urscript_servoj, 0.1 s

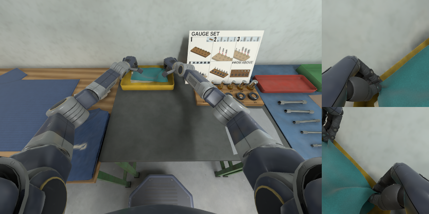R joints 4 65 -60 27 71 -16 -20, 798 -30 47, 43 20 -88, 80 37 47, 0, tips 15 39 126, 17 49 125, 4 47 125, -13 47 122, -28 49 109. L joints 18 66 -73 36 36 -17 29, 810 174 51, 47 -6 -88, -87 12 -47, 0, tips 16 -47 123, 23 -54 127, 4 -48 125, -12 -47 122, -28 -49 110. Torso joints 571. Base. Head 0 54. Camera 108 1 582, 58 0 -82, 0 -100 0
servoj([0.0614, 1.1374, -1.0406, 0.4688, 1.2406, -0.2746, -0.3484]) # right
rq_move(255) # right
set_thumb([0.015, 0.039, 0.126]) # right
set_index([0.017, 0.049, 0.125]) # right
set_middle([0.004, 0.047, 0.125]) # right
set_ring([-0.013, 0.047, 0.122]) # right
set_little([-0.028, 0.049, 0.109]) # right
servoj([0.3224, 1.1525, -1.2677, 0.6254, 0.6205, -0.2936, 0.5077]) # left
rq_move(255) # left
set_thumb([0.016, -0.047, 0.123]) # left
set_index([0.023, -0.054, 0.127]) # left
set_middle([0.004, -0.048, 0.125]) # left
set_ring([-0.012, -0.047, 0.122]) # left
set_little([-0.028, -0.049, 0.110]) # left
set_torso([0.571])
set_base([0.000, 0.000, 0.0000])
set_head([0.0009, 0.9498])

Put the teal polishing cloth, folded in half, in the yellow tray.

servoj([0.0446, 1.1303, -1.0001, 0.4333, 1.3352, -0.2498, -0.4827]) # right
set_thumb([0.017, 0.063, 0.116]) # right
set_index([0.019, 0.037, 0.120]) # right
set_middle([0.005, 0.041, 0.122]) # right
servoj([0.3083, 1.1459, -1.2532, 0.5975, 0.5921, -0.2606, 0.5176]) # left
set_thumb([0.017, -0.064, 0.115]) # left
set_index([0.020, -0.039, 0.121]) # left
set_middle([0.005, -0.043, 0.122]) # left
set_ring([-0.012, -0.048, 0.122]) # left
